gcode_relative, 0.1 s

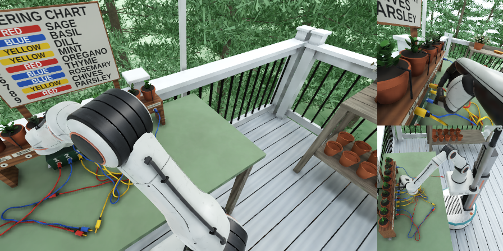R 683 104 128, 45 -19 -87, -1 -98 21, 0, tips 23 55 155, 26 76 157, 10 62 98, -14 58 88, -31 57 79. Base. Head -33 44. Camera 8 113 721, 61 -39 -69, -54 -84 0

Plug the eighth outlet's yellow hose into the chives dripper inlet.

G91 G1 X1.0 Y-0.2 Z0.2 A0.0 B-0.1 C0.1 S0.0
M100 (ring) 0.0 0.3 -1.0
M100 (little) -0.3 -0.1 -1.0
